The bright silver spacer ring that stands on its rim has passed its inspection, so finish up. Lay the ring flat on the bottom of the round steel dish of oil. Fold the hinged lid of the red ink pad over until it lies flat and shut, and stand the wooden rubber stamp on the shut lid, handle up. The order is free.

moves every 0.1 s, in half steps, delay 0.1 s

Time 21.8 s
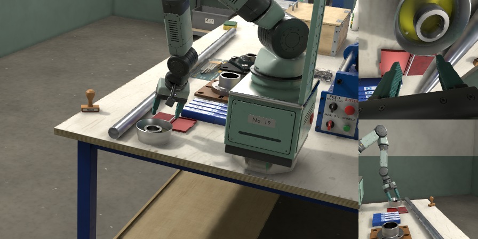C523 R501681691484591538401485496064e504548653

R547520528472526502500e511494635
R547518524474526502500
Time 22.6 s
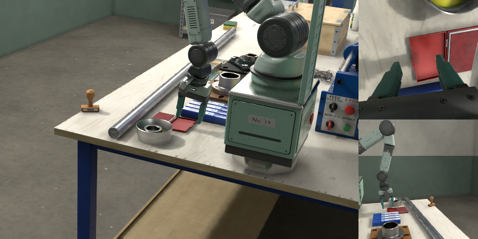C523 R520688701489599507408487536064e518549703

hold
hold
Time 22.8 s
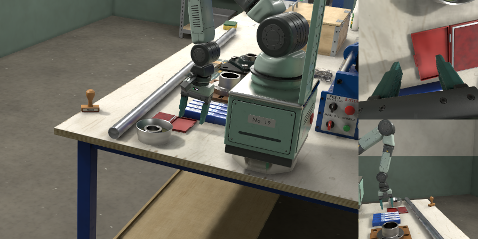C523 R522688701489599505408488538064e520549706

R500504500500500500460
R500514500500500500460
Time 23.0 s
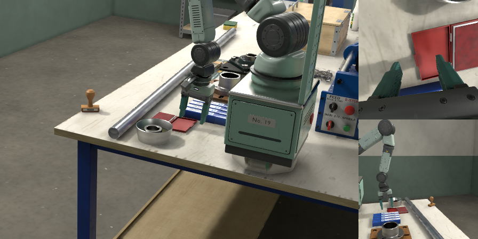C523 R522688701489599505408488538064e520550706

R500524500500500500460
R500524500500500500463
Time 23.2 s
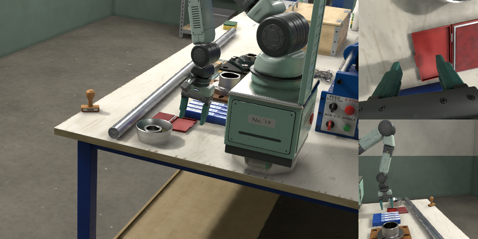C523 R522690701489599505408488538050e518552707

R500520500
R500514500
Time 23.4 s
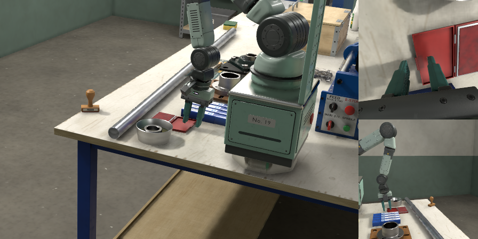C523 R522693701489599504408488538022e517555708

R500510500
R500506500
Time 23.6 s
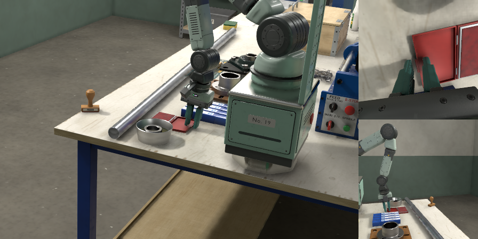C523 R522695701489599505408488538020e516556708

hold
hold
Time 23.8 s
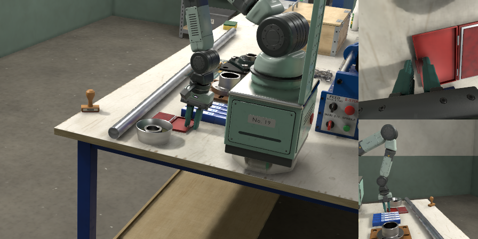C523 R522695701489599505408488538020e516557708

R500500500500500500480
hold
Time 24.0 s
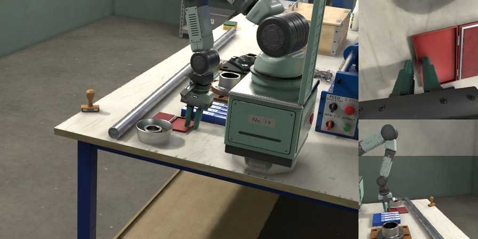C523 R522695701489599505408488538020e516557708

hold
hold
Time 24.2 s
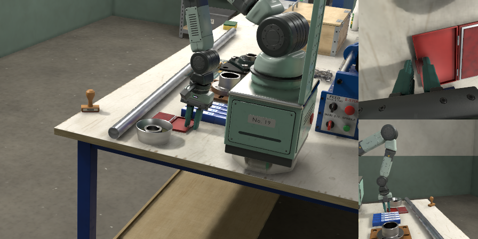C523 R522695701489599505408488538013e516557708

hold
hold
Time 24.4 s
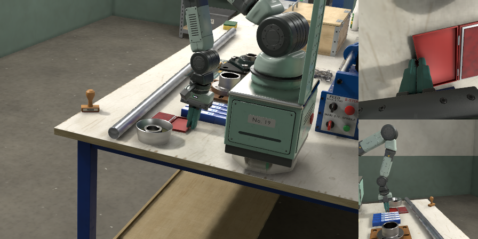C523 R522695701489599505408488538005e516557708

R502498499499500498500
R500490500495500485500
